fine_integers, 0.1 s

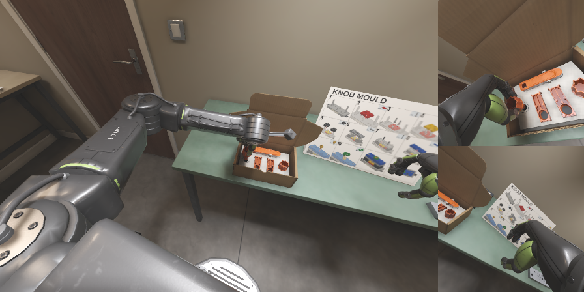R 465 -299 1059, 18 3 -98, 97 14 19, 44, tips 15 17 125, 24 76 126, 7 76 126, -10 41 66, -21 39 59. L 529 97 930, -1 1 -100, -93 -36 0, 23, tips 15 -26 124, 24 -62 126, 6 -66 125, -10 -43 56, -22 -42 51. Base. Head 24 48. Camera 95 31 1422, 61 27 -75, 41 -91 0
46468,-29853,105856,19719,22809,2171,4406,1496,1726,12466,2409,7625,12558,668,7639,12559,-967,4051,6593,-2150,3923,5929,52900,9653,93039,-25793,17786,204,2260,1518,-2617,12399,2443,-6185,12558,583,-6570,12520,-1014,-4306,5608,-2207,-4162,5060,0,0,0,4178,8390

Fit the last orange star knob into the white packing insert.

46474,-29888,105845,19719,22806,2180,4402,1509,1680,12466,2407,7630,12555,665,7644,12556,-968,4050,6599,-2124,3883,5902,52870,9596,92235,-25812,17703,289,732,1631,-4061,12006,2323,-5482,12355,553,-5770,12217,-1062,-4260,5574,-2174,-4161,5051,2,2,2,4166,8387
